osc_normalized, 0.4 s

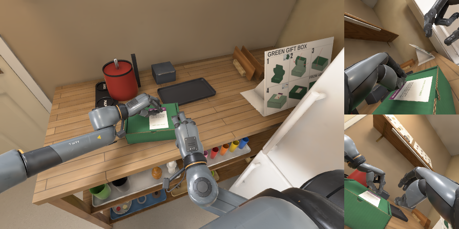R 428 -189 157, 83 -19 -52, 51 -13 85, 30, tips 17 23 124, 26 70 125, 6 70 125, -13 40 67. L 569 -171 107, 3 -70 -71, -20 69 -69, 0, tips 16 -41 121, 24 -52 125, 6 -50 124, -13 -41 61. Base. Head -24 48. Camera 122 -33 597, 61 -27 -74, -41 -91 0

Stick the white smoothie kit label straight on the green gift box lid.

[0.000, 0.000, 0.000, 0.000, 0.000, 0.000, 0.36, 0.000, 0.000, 0.000, 0.000, 0.000, 0.000, 0.000, 0.000, 0.000, 0.000, 0.000, 0.000, -0.054, 0.032, -0.142, 0.000, 0.000, 0.000, 0.99, 0.000, 0.000, 0.000, 0.000, 0.000, 0.000, 0.000, 0.000, 0.000, 0.000, 0.000, 0.000, 0.000, 0.000, 0.000, 0.000, 0.000]
